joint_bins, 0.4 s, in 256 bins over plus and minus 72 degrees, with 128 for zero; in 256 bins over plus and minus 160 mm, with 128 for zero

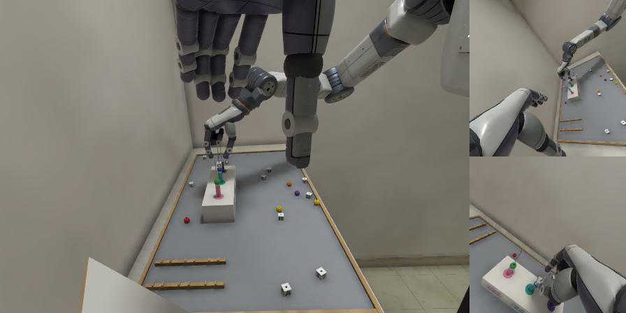R joints 21 50 -31 111 34 -59 37, 560 -262 159, 12 10 -99, 99 8 13, 13, tips 15 27 124, 15 67 126, 7 43 69, -10 40 63, -22 40 57. L joints 42 49 -24 120 88 -75 -15, 479 151 363, 11 -23 -97, -40 88 -26, 96, tips 15 12 123, 21 -106 124, 4 -106 125, -13 -107 122, -28 -104 102. Torso joints 851. Base. Camera 493 349 408, 3 -92 -39, -100 -1 -7

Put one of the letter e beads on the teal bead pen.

131 147 136 126 165 133 103 34 128 128 128 128 128 128 128 128 129 128 128 129 129 128 129 128 128 128 128 128 128 128 255 128 128 128 128 128 128 128 128 128 128 128 128 128 128 128 128 128 128 128
